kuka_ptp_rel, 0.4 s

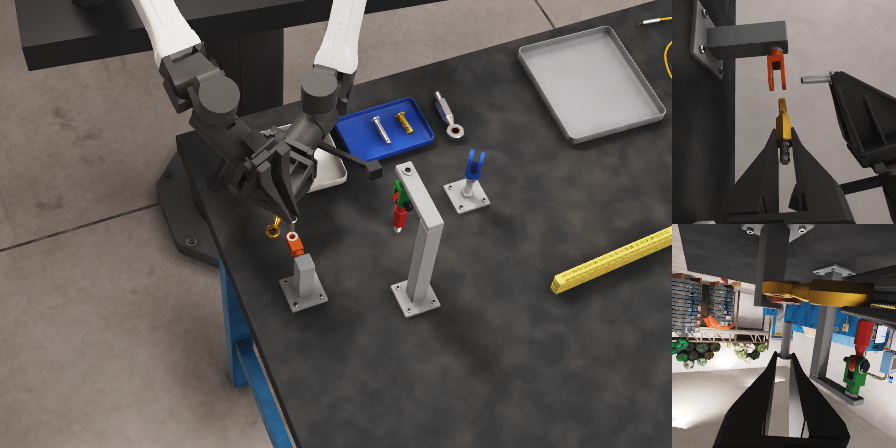R joints 15 47 66 -6 72 -7, 702 -79 138, 80 53 -28, -56 83 -3, 13. L joints 33 60 83 -53 77 -89, 647 -70 80, 70 -71 0, 1 1 100, 13. Camera 1540 -301 1452, -51 18 -84, 26 96 5

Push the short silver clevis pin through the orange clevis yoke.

R: PTP_REL {A1 0.00, A2 0.00, A3 0.00, A4 -0.19, A5 -0.06, A6 0.00}
R: GRIP(11.7)
L: PTP_REL {A1 -0.31, A2 0.58, A3 -1.51, A4 0.00, A5 -0.32, A6 -0.45}
L: GRIP(8.6)
